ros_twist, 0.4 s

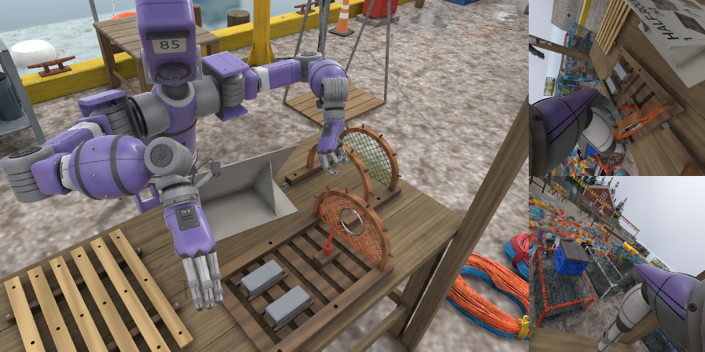R 633 -243 385, 25 -9 -96, 93 -26 27, 96, tips 15 -12 123, 21 106 124, 4 106 125, -13 107 122. L 454 320 260, 46 31 -83, -18 95 25, 36, tips 15 -21 124, 24 -72 125, 6 -72 125, -10 -40 66. Base. Camera 1006 -424 962, -59 49 -64, 62 78 2

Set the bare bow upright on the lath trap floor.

right_twist: {linear: {x: 0.000, y: 0.000, z: 0.000}, angular: {x: 0.00, y: 0.00, z: 0.00}}
right_gripper: {position: 0.096}
right_thumb: {thumb_x: 0.000, thumb_y: 0.000, thumb_z: 0.000}
right_index: {index_x: 0.000, index_y: 0.000, index_z: 0.000}
right_middle: {middle_x: 0.000, middle_y: 0.000, middle_z: 0.000}
right_ring: {ring_x: 0.000, ring_y: 0.000, ring_z: 0.000}
left_twist: {linear: {x: -0.136, y: 0.199, z: 0.029}, angular: {x: -0.30, y: -0.07, z: -0.23}}
left_gripper: {position: 0.036}
left_thumb: {thumb_x: 0.000, thumb_y: 0.000, thumb_z: 0.000}
left_index: {index_x: 0.000, index_y: 0.000, index_z: 0.000}
left_middle: {middle_x: 0.000, middle_y: 0.000, middle_z: 0.000}
left_ring: {ring_x: 0.000, ring_y: 0.000, ring_z: 0.000}
cmd_vel: {linear: {x: 0.000, y: 0.000}, angular: {z: 0.000}}
